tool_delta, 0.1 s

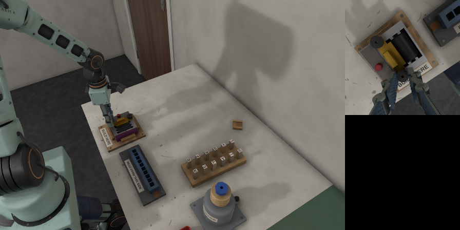R -296 690 670, -2 100 -2, 12 -1 -99, 22. Base. Camera 779, -4 71 70, 100 6 0

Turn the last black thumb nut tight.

R500500501500500548510 B500500500
